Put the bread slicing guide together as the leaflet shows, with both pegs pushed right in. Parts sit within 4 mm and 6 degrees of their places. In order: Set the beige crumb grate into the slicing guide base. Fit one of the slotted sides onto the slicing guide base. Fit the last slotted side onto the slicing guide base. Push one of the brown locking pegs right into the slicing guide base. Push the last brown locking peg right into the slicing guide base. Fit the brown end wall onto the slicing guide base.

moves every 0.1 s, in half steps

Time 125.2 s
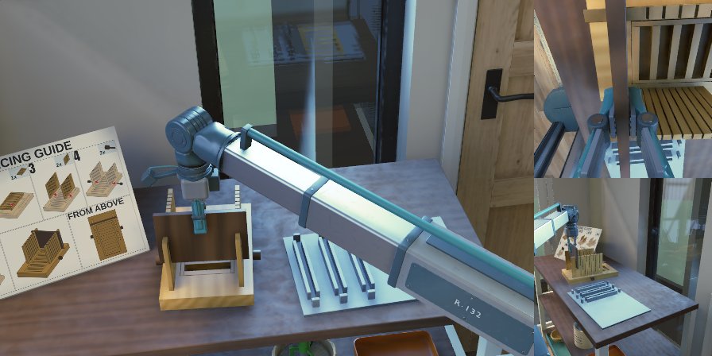C535 R454752570500600499497501600009e474699556

R500508500
R500510500
R500512500
R500512500
R500512500
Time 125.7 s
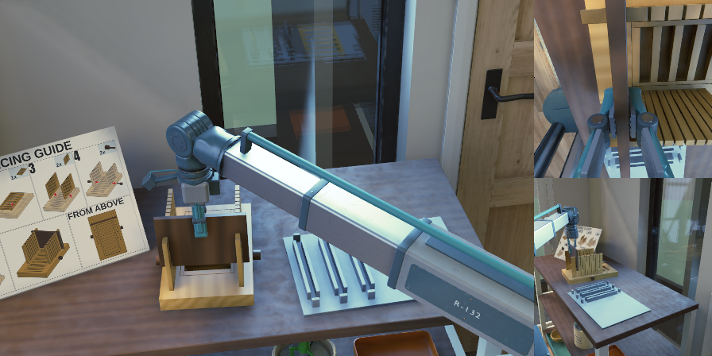C535 R454754570500600499497501600009e474701556

R500512500
R500512500
R500514500
R500514500
R500512500
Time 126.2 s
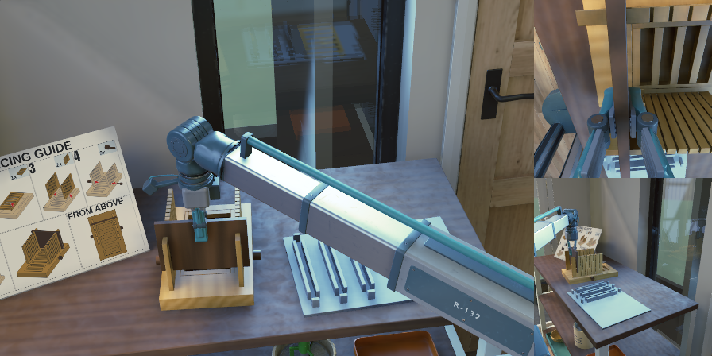C535 R454757570500600499497501600009e474704556

R500512500
R500512500
R500512500
R500512500
R500512500
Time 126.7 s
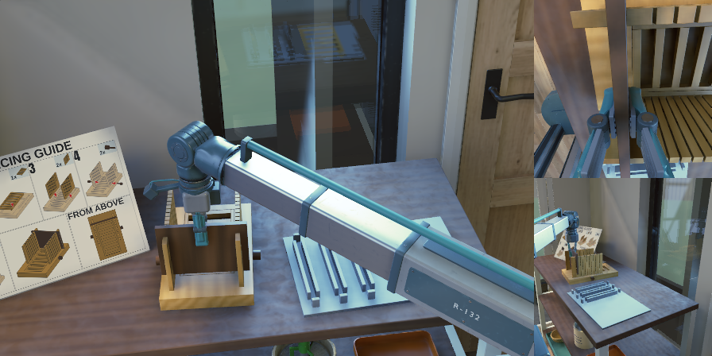C535 R454760570500600499497501600009e474706556

R500512500
R500512500
R500512500
R500512500
R502512499
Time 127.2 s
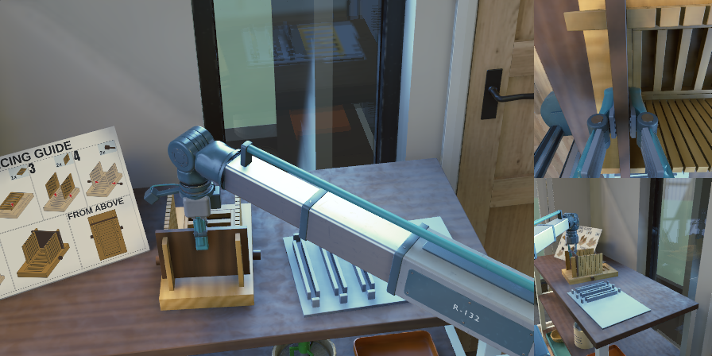C535 R454763570500600499497501600009e474708556

R502512499
R500512500
R500512500
R500510500
hold
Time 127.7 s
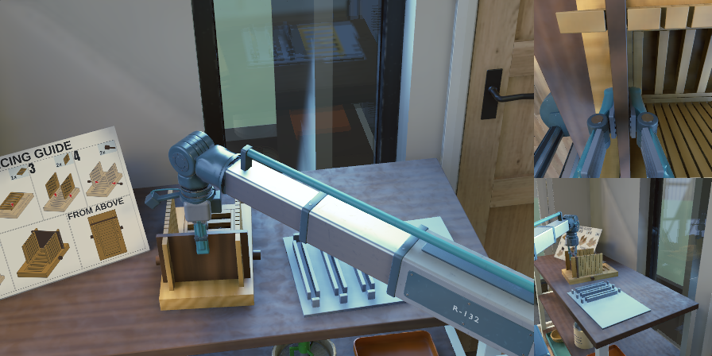C535 R454765570500600499497501600009e474711555

hold
R500502500500500500519
hold
hold
hold
hold
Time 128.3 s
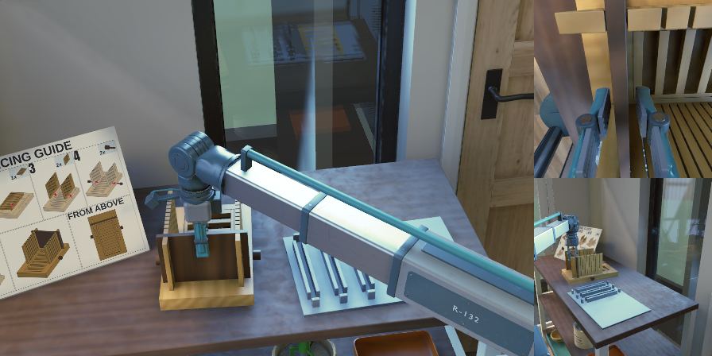C535 R454766570500600499497501600029e474711555

hold
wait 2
R500492500
R500482500
R500464500
R502448499
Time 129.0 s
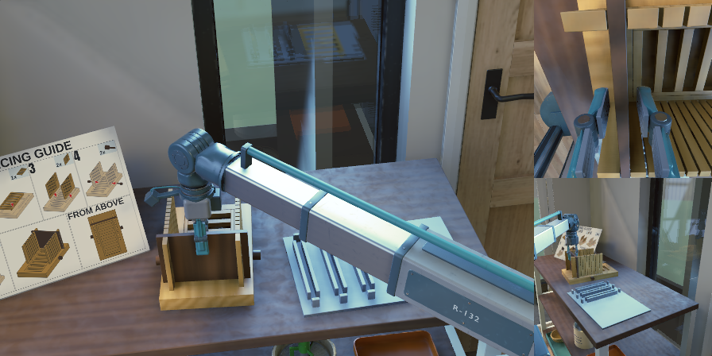C535 R454763570500600499497501600029e474709555

R510430493
R520420486500500500522
R536416474
R548422466
R556432460
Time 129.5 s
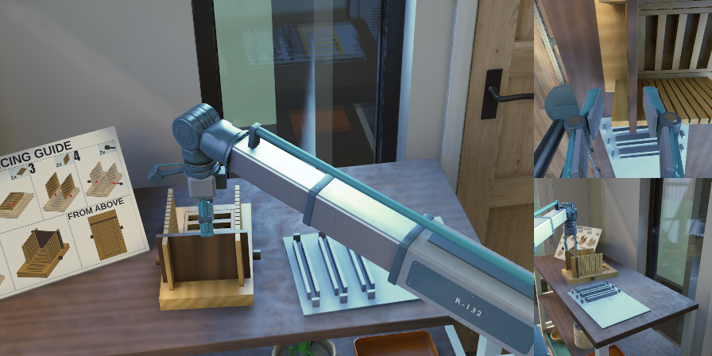C535 R459747566500600499497501600048e479695552

R556446460
R546462467
R533474476
hold
R506494495
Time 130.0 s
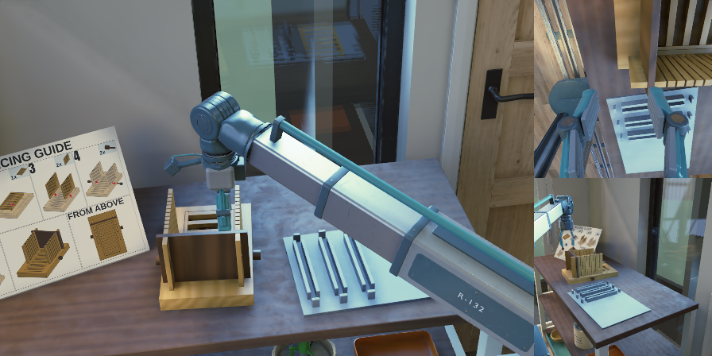C535 R468738560500600500497500600050e488688546

hold
hold
hold
hold
hold
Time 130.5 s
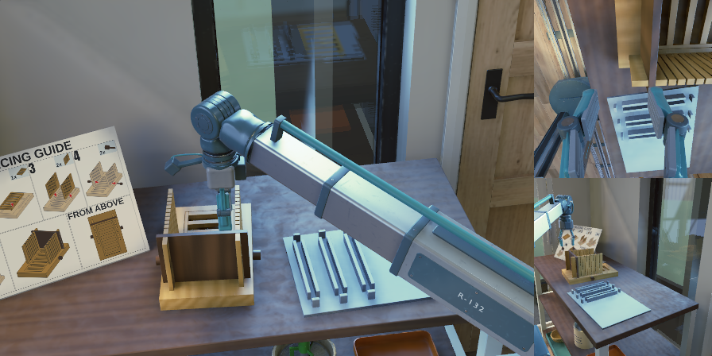C535 R468738560500600499497501600050e488688546

hold
hold
hold
hold
hold
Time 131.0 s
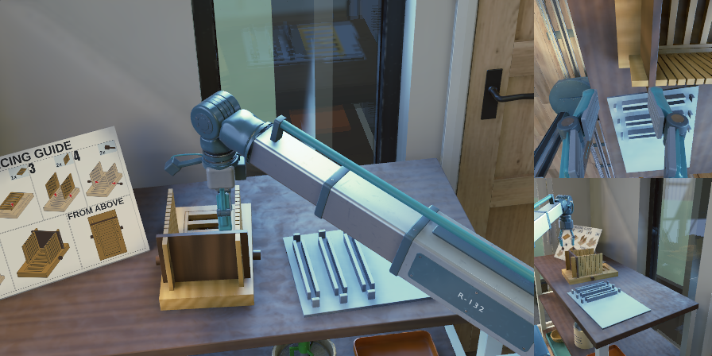C535 R468738560500600499497501600050e488688546

done
